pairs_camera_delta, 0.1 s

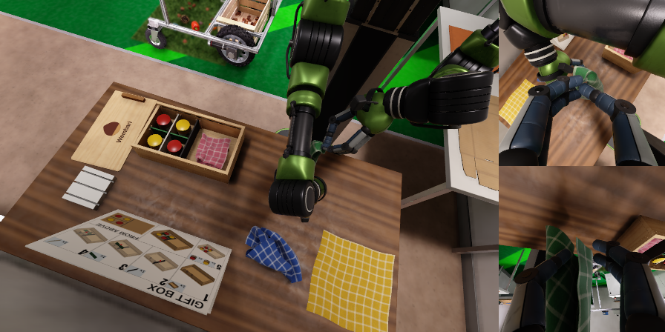R 133 52 682, -10 -4 99, -99 3 -10, 32, tips 0 -25 145, 12 24 147, -12 24 147. L 187 -52 535, -60 52 60, -22 -84 50, 0, tips 0 4 141, 12 -7 145, -12 -7 144. Base. Camera 813, 7 -41 -91

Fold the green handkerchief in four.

R: position x=-1 y=-1 z=+1 rotation rx=-0.1 ry=+0.2 rz=-0.1 thumb thumb_x=+0 thumb_y=+0 thumb_z=+0 index index_x=+0 index_y=+1 index_z=+0 middle middle_x=+0 middle_y=-1 middle_z=+0 | L: position x=+0 y=+0 z=+0 thumb thumb_x=+0 thumb_y=-11 thumb_z=-6 index index_x=+0 index_y=+10 index_z=-5 middle middle_x=+0 middle_y=+11 middle_z=-5 | base forward=+0 left=+0 turn_left=+0.0
